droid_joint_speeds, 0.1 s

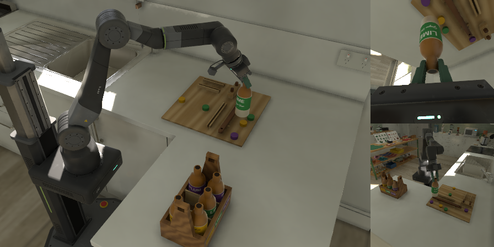R joints -39 34 57 4 59 -7, 618 378 1181, 35 35 -87, -71 71 0, 25. Torso joints 476. Camera 827 -724 1924, -29 70 -65, 92 39 0

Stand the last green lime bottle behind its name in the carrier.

[0.31, -0.33, 0.19, 0.17, 0.17, -0.34, 1.00, 0.000]
